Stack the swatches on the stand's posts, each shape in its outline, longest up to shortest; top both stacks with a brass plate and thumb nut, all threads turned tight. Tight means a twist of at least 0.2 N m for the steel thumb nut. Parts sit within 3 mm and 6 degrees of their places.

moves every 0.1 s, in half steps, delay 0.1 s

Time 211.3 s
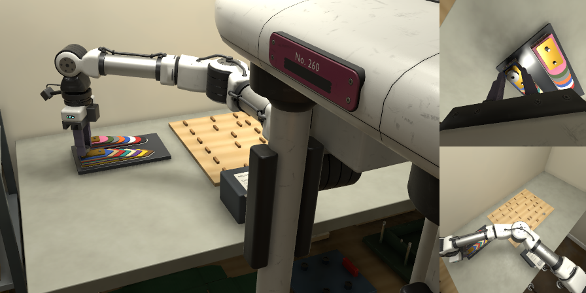C527 R415646520500600500489500599034e504594506

R500500500500386500500
R500502500500386500500e500500500
R500500500500384500500
R500500500499384502500
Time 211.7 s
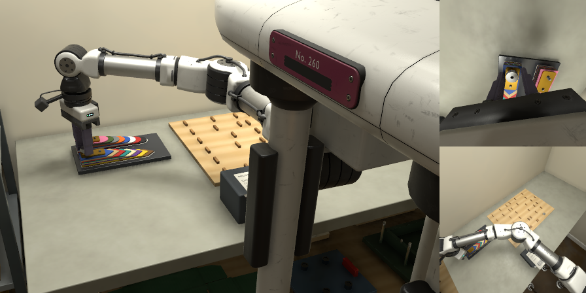C527 R415646520500600500420500560034e504594506

R500500500500388500500e500500500
R499500502500400500500
R498498499500418500500
R500500500498450499500
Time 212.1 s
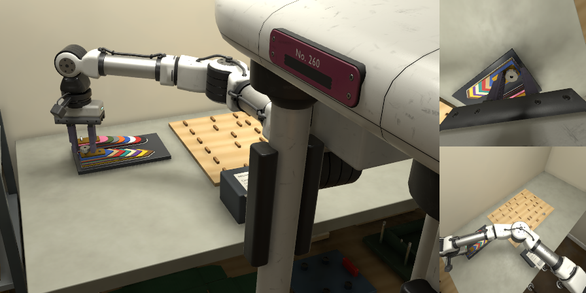C527 R415646520500600500401500489034e504595506

R500500500500480500500
hold
R500500500500500500481
hold
